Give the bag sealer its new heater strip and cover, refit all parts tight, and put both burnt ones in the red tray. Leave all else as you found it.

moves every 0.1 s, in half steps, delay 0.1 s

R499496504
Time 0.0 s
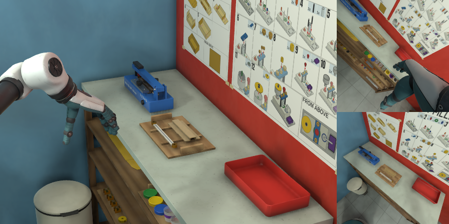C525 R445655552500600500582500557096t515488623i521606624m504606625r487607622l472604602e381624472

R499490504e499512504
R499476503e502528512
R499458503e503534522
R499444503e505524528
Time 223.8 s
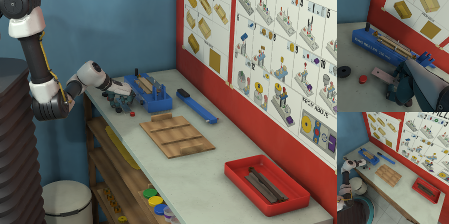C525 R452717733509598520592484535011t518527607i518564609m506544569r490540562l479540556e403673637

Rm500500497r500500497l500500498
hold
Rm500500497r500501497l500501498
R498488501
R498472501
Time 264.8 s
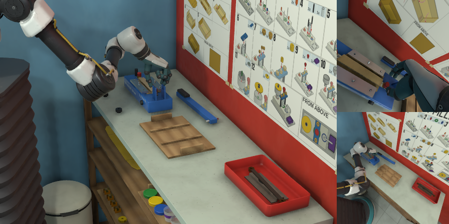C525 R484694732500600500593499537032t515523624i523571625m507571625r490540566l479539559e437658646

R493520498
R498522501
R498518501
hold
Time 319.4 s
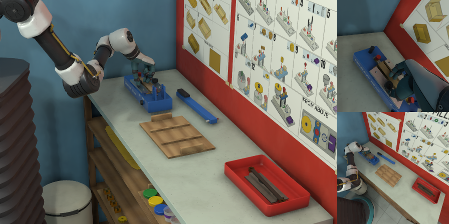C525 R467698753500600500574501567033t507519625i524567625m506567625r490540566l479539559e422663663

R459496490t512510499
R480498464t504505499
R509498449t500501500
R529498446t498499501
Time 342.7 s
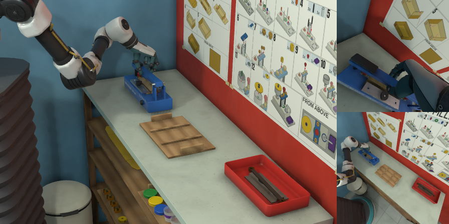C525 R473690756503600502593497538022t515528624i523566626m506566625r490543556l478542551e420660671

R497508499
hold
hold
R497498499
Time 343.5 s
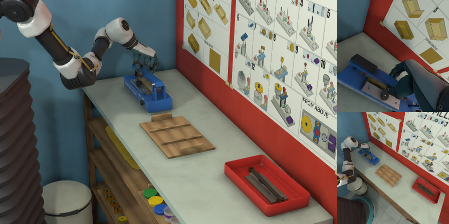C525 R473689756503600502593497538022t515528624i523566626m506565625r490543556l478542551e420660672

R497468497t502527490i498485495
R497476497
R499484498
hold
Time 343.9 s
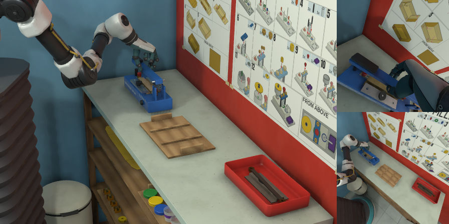C525 R473685756503600502593497538022t515528624i523566626m506566625r490543556l478542551e421659672

hold
R497494499
hold
hold
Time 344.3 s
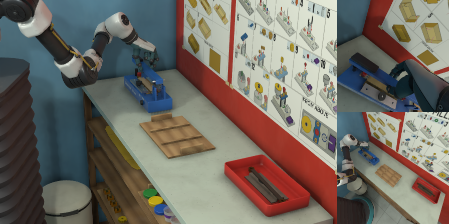C525 R473685756503600502593497538022t515528624i523566626m506566625r490543556l478542551e421659672

R496496499503500497500
R496498499507498496500
R494502500508498493500
R496502499506498494500
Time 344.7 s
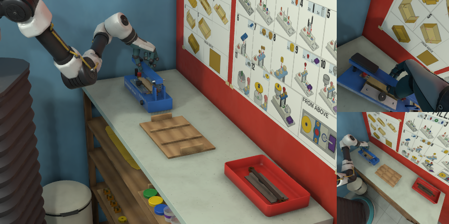C525 R473685756504600505592494538022t515528624i523566626m506566625r490543556l478542551e420660670

R496502499505500496500
R497500499
R497506499
R497510499
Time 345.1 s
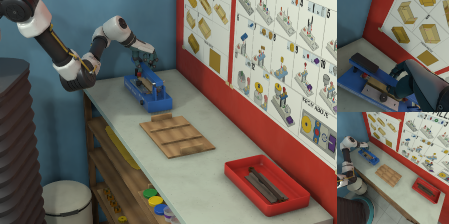C525 R473686756507599508592491538022t515528624i523566626m506566625r490543556l478542551e420661669

R497514499
R497514497
R497514497
R497512499
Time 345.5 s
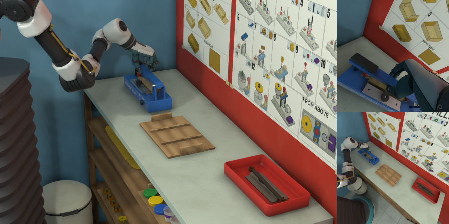C525 R473690756507600507592491538022t515528624i523566626m506566625r490543556l478542551e419662669

R497506499
hold
hold
hold
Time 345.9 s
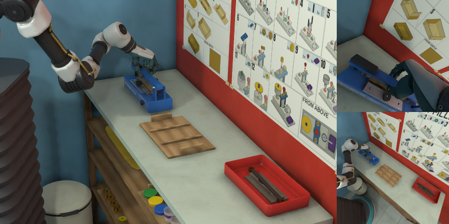C525 R473692756507600507592491538022t515528624i523566626m506566625r490543556l478542551e419662669

hold
R498496501t503521493i499488496m500490496
Rt501507498i500496499m500497499
Rt500499500i500501500m500501500
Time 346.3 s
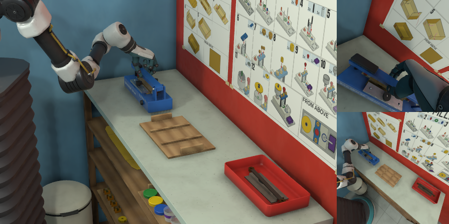C525 R473692756507600507592491538022t515528624i523565626m506566625r490543556l478542551e419662669

Rt500497500i500503500m500503500
R497494499t500496500i499505500m500505500
Rt500488500i500512500m500512500r500498504l501498504
Rt500491500i500509500m500509500r500499503l500499503
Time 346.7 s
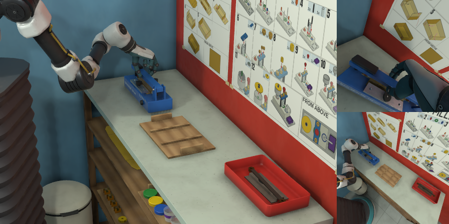C525 R472692757507599508592491538031t514524624i523570626m506570626r490543556l478542551e419662669

Ri501505500r500498506l501498506
Rt501499500r500499504l500499503
Rr500500504l500500503
Rr500500502l500500502
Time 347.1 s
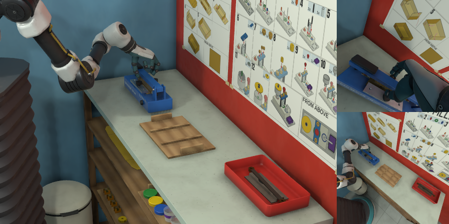C525 R473692756507599508592491538047t515516624i523577626m506578626r490541562l478539556e419662669

Rr500500502
Rr500500502l501500501
Rr500500502l501500501
Rr500499501
hold
R497486499t500489500i500512500m500511500
R497468499t500483500i500517500m500517500l500500501
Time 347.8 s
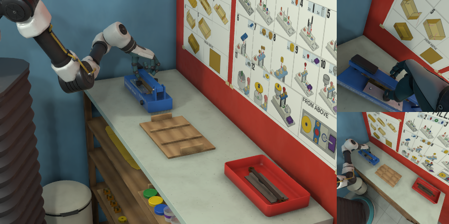C525 R473692756507599508592491538047t515516625i524578626m506578626r490540566l479539559e419662669

R494452496
R490444489
R483448474
R475450462
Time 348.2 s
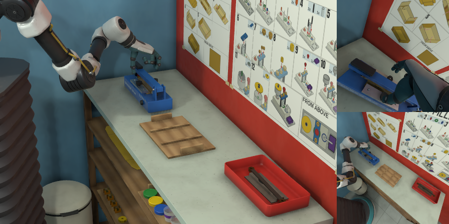C525 R472684755507599508592491538080t515499625i524594626m506594626r490540566l479539560e420661668

R466452446
R456448435
R453446427
R452448429
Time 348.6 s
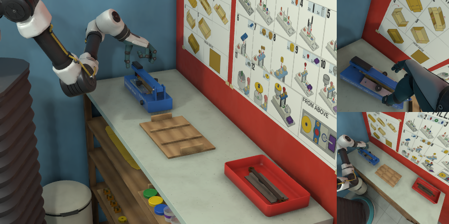C525 R466675745507599508592491538080t515499624i524594626m506595626r490540566l479539560e421664660

R459454438
R465462450
R476474466
hold
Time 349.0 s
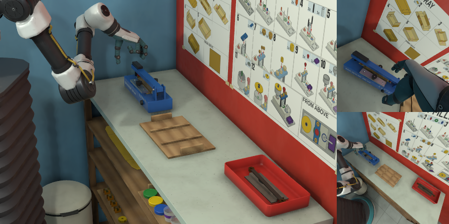C525 R459667734507599508592491538080t515499624i524594626m506595626r490540566l479539560e422665654

R494494496
hold
hold
hold
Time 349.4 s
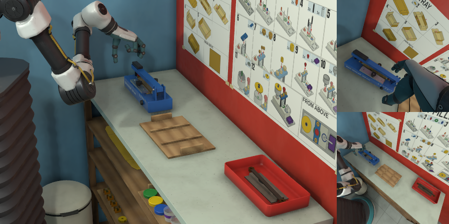C525 R458667733507599508592491538080t515499624i524594626m506595626r490540566l479539560e421665654

hold
hold
R498498501
hold
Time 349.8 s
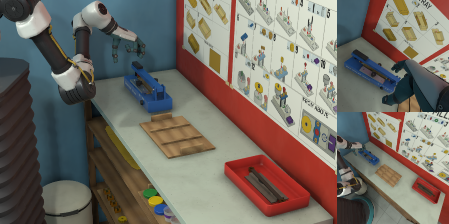C525 R458667733507599508592491538080t515499624i524594626m506595626r490540566l479539560e421665654

hold
hold
hold
hold
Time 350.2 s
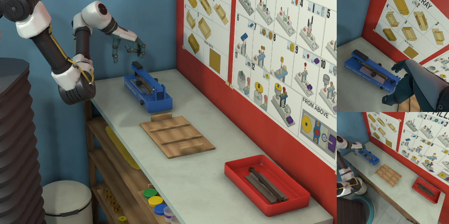C525 R458667733507599508592491538080t515499624i524594626m506595626r490540566l479539560e421665654

done
